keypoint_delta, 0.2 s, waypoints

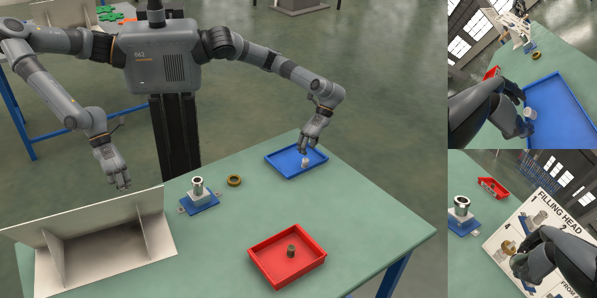R -350 796 851, 0 100 0, 55 0 -84, 23, tips 16 25 123, 25 65 124, 6 64 124, -14 43 57. L 298 872 1110, 1 100 0, 68 0 73, 49, tips 17 -14 124, 26 -79 125, 6 -79 125, -13 -40 67. Base. Camera 960, -2 62 79, 100 3 0

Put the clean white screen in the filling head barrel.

R500500500508500488491500512t502518495i499492498m500491497r500500500 L493499482508500500496501498t500500500i500500500m500501500r500499499 B500500500
